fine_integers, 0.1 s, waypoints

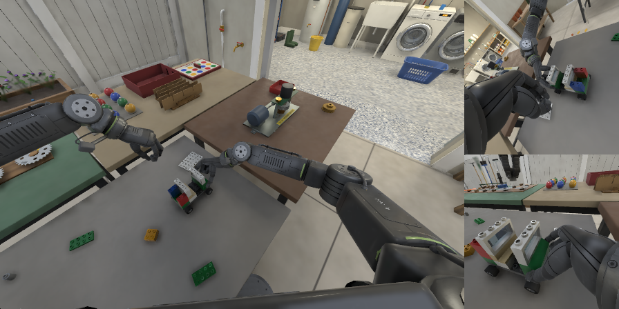R 477 87 812, -50 50 -71, 71 70 -1, 41, tips 13 3 105, 12 74 105, 5 38 53, -9 36 47, -18 35 42. L 486 223 943, 1 0 -100, -11 99 0, 8, tips 13 -28 104, 20 -47 105, 5 -50 106, -8 -36 47, -18 -35 43. Base. Head -4 49. Camera 132 -5 1343, 65 -5 -75, -7 -100 0
47706,8669,81192,-9262,-22015,-3739,4064,1258,270,10478,1216,7409,10528,533,3780,5277,-883,3598,4660,-1829,3468,4250,48606,22272,94341,-1690,31304,-14,786,1328,-2786,10422,2035,-4714,10517,497,-4950,10553,-816,-3588,4696,-1807,-3469,4269,0,0,0,-742,8522

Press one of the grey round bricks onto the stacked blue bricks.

47780,8608,81253,-9444,-22053,-3802,2562,1354,696,10462,1214,7082,10523,533,3730,5427,-882,3596,4820,-1768,3388,4315,42700,18802,90136,3254,31247,19,0,1416,-3880,10092,1896,-4190,10316,474,-4251,10246,-831,-3517,4764,-1777,-3472,4269,35,-54,-4,-742,8521
